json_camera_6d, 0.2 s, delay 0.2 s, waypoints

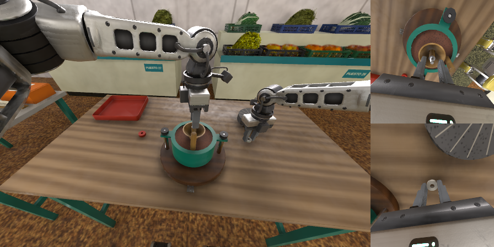R 282 64 546, 0 76 66, 99 -10 11, 26. L 30 -9 399, 0 75 66, 8 65 -75, 30. Base. Head 3 41. Camera 438, 0 -75 -66
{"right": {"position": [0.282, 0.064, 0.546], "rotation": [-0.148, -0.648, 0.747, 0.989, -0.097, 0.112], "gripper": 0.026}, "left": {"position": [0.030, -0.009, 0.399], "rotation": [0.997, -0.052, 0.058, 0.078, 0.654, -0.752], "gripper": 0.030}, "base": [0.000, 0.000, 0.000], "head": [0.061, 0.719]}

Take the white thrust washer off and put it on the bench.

{"right": {"position": [0.282, 0.076, 0.557], "rotation": [-0.151, -0.652, 0.743, 0.989, -0.098, 0.114], "gripper": 0.000}, "left": {"position": [0.030, -0.009, 0.399], "rotation": [0.997, -0.053, 0.061, 0.080, 0.654, -0.752], "gripper": 0.030}, "base": [-0.001, 0.000, 0.000], "head": [0.060, 0.705]}
